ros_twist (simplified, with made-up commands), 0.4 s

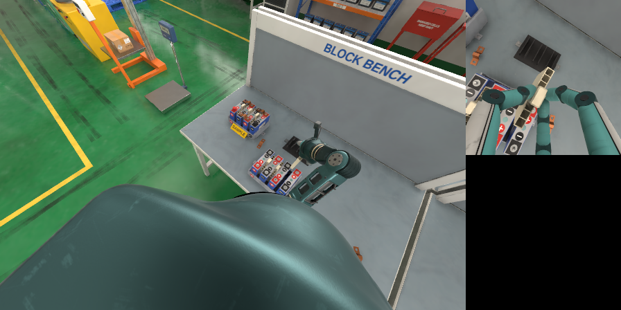R 550 -54 248, 57 -4 -82, -15 -99 -6, 11, tips 0 -21 152, 9 5 149, -9 5 148. Base. Camera 86 36 822, 41 27 -87, 55 -84 0

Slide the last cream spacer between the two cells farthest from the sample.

twist: {linear: {x: -0.184, y: 0.037, z: -0.022}, angular: {x: 0.00, y: 0.00, z: 0.00}}
gripper: {position: 0.000}
thumb: {thumb_x: 0.000, thumb_y: 0.008, thumb_z: -0.006}
index: {index_x: -0.008, index_y: -0.005, index_z: -0.005}
middle: {middle_x: 0.005, middle_y: -0.005, middle_z: -0.003}
cmd_vel: {linear: {x: 0.000, y: 0.000}, angular: {z: 0.000}}
